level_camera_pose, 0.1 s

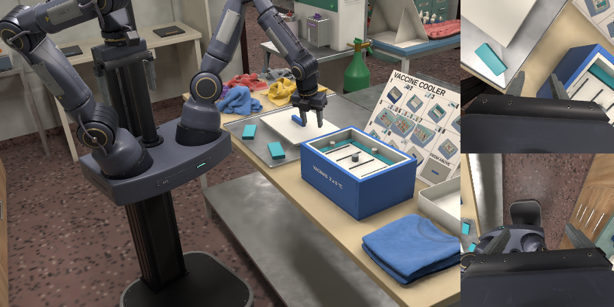R -277 379 1039, 0 100 0, -77 0 -63, 110. L 218 716 1488, 12 98 18, 83 0 -56, 49. Base. Camera 883, -5 48 88, 100 10 0
R431595510500600500423500437110 L554679622512598518583500444049 B500500500

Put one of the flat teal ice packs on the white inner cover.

L547681633509598516587500450056
